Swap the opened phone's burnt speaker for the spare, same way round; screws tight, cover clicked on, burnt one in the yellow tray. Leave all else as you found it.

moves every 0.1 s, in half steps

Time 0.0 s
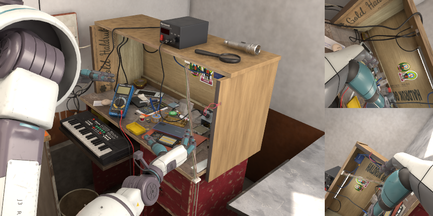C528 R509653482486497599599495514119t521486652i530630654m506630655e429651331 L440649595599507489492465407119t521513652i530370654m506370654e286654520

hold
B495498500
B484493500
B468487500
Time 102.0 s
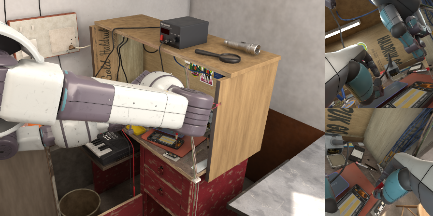C528 R521682539508600503597493475000t521544653i525570655m509556579e519603437 L510692569570566527445574461000t524455633i527428635m509446593e350678507

R500506500
hold
hold
R500502500500496500500
R500504500500476500500
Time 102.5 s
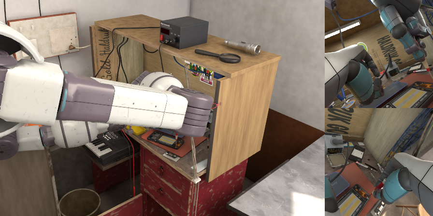C528 R521683539508600503597493476000t521544653i525570655m509556579e519603437 L510692569570566527445574461000t524455633i527428635m509446593e350678507

R502504499500452500500e526474459
R503504498500426500500
R504504499500410500500e545456418
R503504498499402503500
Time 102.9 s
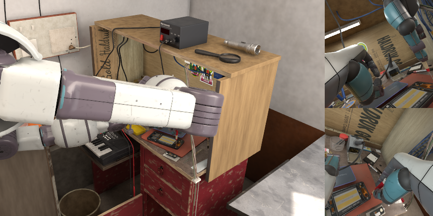C528 R521683540507600505599492513000t521544653i525570655m509556579e525597426 L510691569570566527446574461000t524455633i527428635m509446593e350678507

R504504499499400503500e538454411
R504504499502400503500
R503504501502402503500e526446438
R503506501501404504500
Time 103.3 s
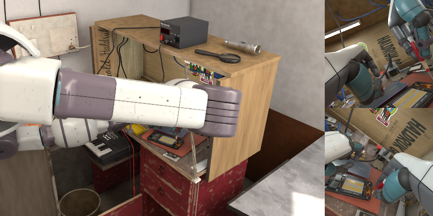C528 R521683540502600507561493579000t521544653i525570655m509556579e532587411 L510692569570566527445574461000t524455633i527428635m509446593e350678507

R504504502501414504500e514422496
R506502501502446503500
R506500501502478503500
R502496499
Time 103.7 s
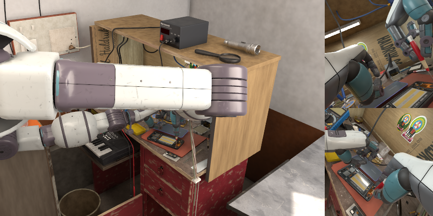C528 R521682541498600508525493597000t521544653i525570655m509556579e533576411 L510692569570566527445574461000t524455633i527428635m509446593e350678507

R501494497501504502500t503513496
R496494498500534500500e497538485
R495498496500566500500
R496498498502590499500e485576510
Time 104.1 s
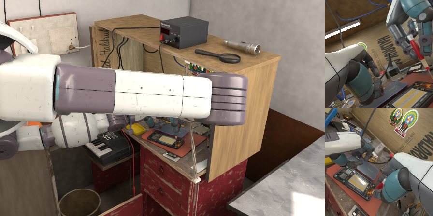C528 R521682540498600508539494592000t522544653i525570655m509556579e533582409 L510691569570566527445574461000t524455633i527428635m509446593e350678507

R497498499501604497500e479564545
R497496502501610497500
R496500501499612496500e461554594
R496500501498612494500
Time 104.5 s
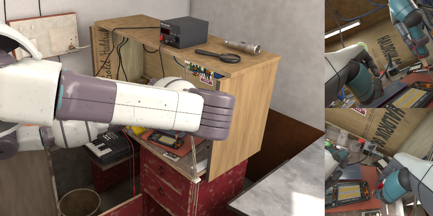C528 R521682539503600508594494534000t522544653i525570655m509556579e528595420 L510692569570566527445574461000t524455633i527428635m509446593e350678507

R494500502497612495500e443550614
R493504500496588498500
R496502501495546496500
R500500500
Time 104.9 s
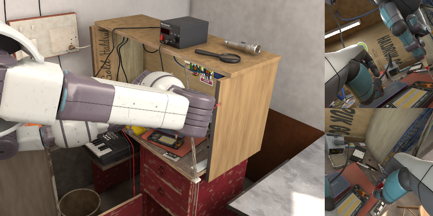C528 R520682539507600504597494477000t522544653i525570655m509556579e519603436 L510692569570566527446574461000t524455633i527428635m509446593e350678507

hold
R500500500500502500500
hold
R500500500500500500500
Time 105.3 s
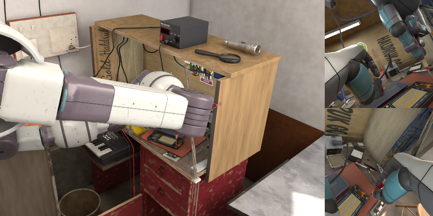C528 R521682539508600503597493475000t522544653i525570655m509556579e519603437 L510691569570566527445574461000t524455633i527428635m509446593e350678507

R500500500
R497502499
R497504499
R498506501
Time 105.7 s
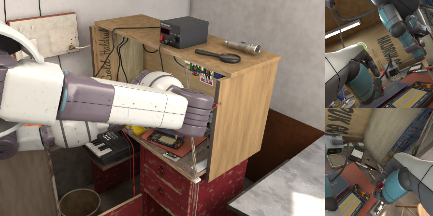C528 R520682539508600503597493476000t522544653i525570655m509556579e519603437 L510691569570566527445574461000t524455633i527428635m509446593e350678507

hold
R500506500
hold
hold
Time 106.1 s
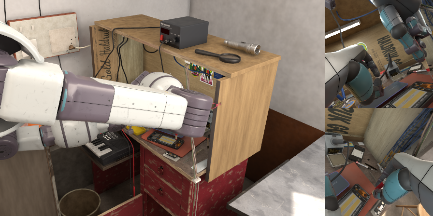C528 R520683539508600503597493476000t522544653i525570655m509556579e519604437 L510691569570566527446574461000t524455633i527428635m509446593e350678507

hold
hold
R500504500500476500500e514484481
R501504502500450500500
R503504498500424500500
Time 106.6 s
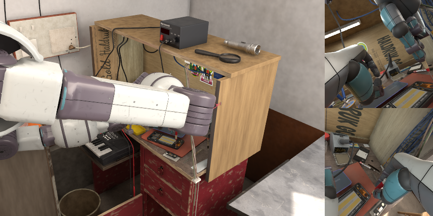C528 R520683539508600504599492491000t522544653i525570655m509556579e521601433 L510691569570566527446574461000t524455633i527428635m509446593e350678507

R503504498501410502500e547458417
R506504498501402502500
R507504500499402503500e539454413
R506504501499402503500e531452420
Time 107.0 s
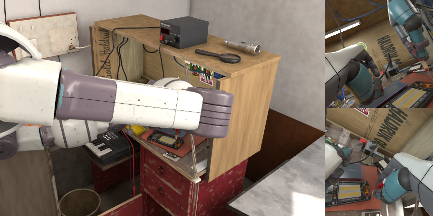C528 R521683540505600507584492553000t522544653i525570655m509556579e529592418 L510692569570566527445574461000t524455633i527428635m509446593e350678507

R504504502502402503500e525446439
R506506501502404503500
R506506501501412504500e513424494
R506502501502444503500
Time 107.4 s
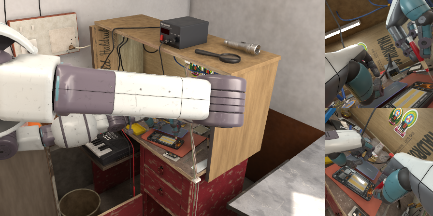C528 R521682540500600508540493591000t522544653i525570655m509556579e533579411 L509691569570566527446574461000t524455633i527428635m509446593e350678507

R506500501502478503500
R502498499
R502494499501504502500
R497494499501534502500e497536485
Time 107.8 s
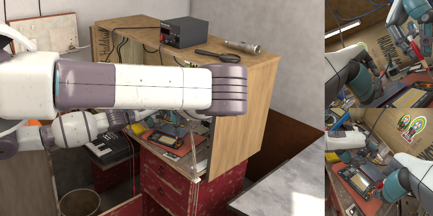C528 R522682541498600508526493596000t522544653i525570655m509556579e533576411 L510692569570566527445574461000t524455633i527428635m509446593e350678507

R496496498500566500500
R495498496500590500500e487576509
R495498496501604497500e480566542
R493496500499610496500
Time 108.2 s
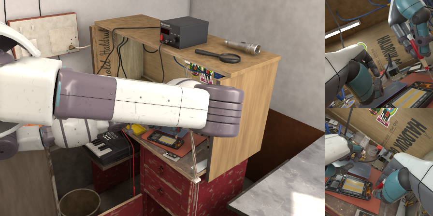C528 R521682539500600508573494568000t522544653i525570655m509556579e531589412 L510692569570566527445574461000t524455633i527428635m509446593e350678507

R494498502499612496500e459554595
R494502502498612497500
R494502502498612497500e444550612
R493504500495590496500
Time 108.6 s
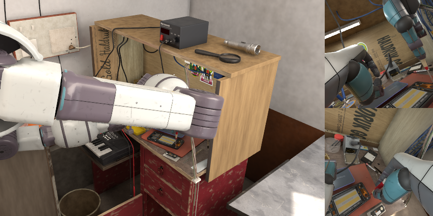C528 R521682539505600506600495496000t522544653i525570655m509556579e523600430 L510691569570566527446574461000t524455633i527428635m509446593e350678507

R496500501495548496500
hold
hold
Rt501513496
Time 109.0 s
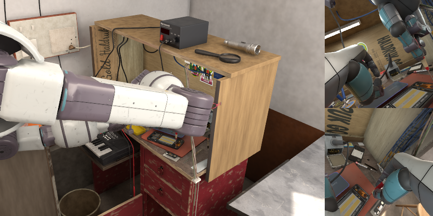C528 R520682539508600503597493475000t522544653i525570655m509556579e519603437 L510691569570566527446574461000t524455633i527428635m509446593e350678507

hold
hold
R500502500
R502504499
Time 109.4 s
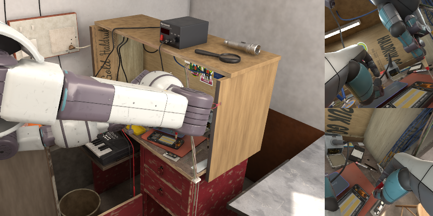C528 R520682539508600503597493475000t522544653i525570655m509556579e519603437 L510692569570566527446574461000t524455633i527428635m509446593e350678507

R502504499
R500504500
R500506500
R500506500
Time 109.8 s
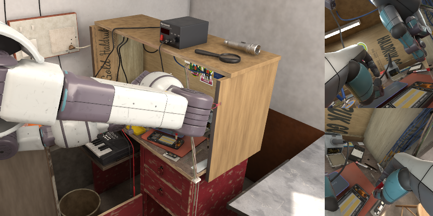C528 R520683539508600503597493475000t522544653i525570655m509556579e519604437 L510691569570566527445574461000t524455633i527428635m509446593e350678507

R500504500
hold
hold
R500504500500476500500
R501504502500448500500e528474455
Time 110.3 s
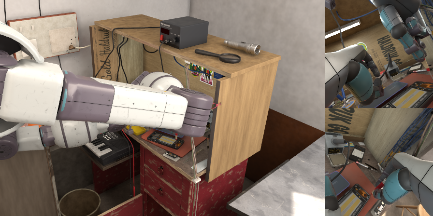C528 R520683539508600503598493481000t522544653i525570655m509556579e519603436 L510692569570566527446574461000t524455633i527428635m509446593e350678507

R503504498500424500500
R503504498501410502500e545456418
R503504498499404503500
R504504499501402502500e539454413
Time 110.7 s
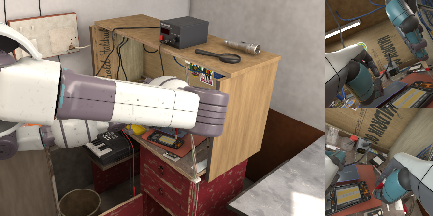C528 R521683540506600506595492530000t522544653i525570655m509556579e527595422 L509692569570566527445574461000t524455633i527428635m509446593e350678507

R506506501502400503500
R506506501501400504500e525448436
R504506499501404504500e519436464
R503506501502414503500
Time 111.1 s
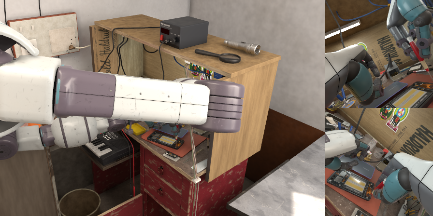C528 R521682540501600507547494588000t522544653i525570655m509556579e532583411 L510691569570566527446574461000t524455633i527428635m509446593e350678507

R506506501502446503500
R506504501502478503500
hold
hold
